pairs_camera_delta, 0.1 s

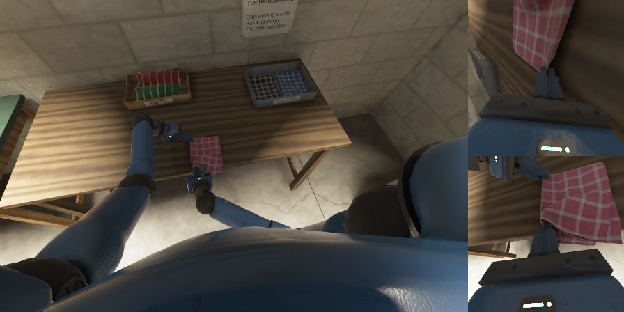R -171 65 812, -35 -42 83, 94 -18 30, 3. L -216 -83 897, 68 23 70, -71 46 54, 4. Base. Camera 770, 0 -48 -88

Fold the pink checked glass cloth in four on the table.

R: position x=+0 y=+0 z=+0 rotation rx=-0.1 ry=+0.0 rz=+0.0 grip=-1 | L: position x=-1 y=+0 z=-1 rotation rx=+0.0 ry=+0.0 rz=+0.0 grip=-3 | base forward=+0 left=+0 turn_left=+0.0
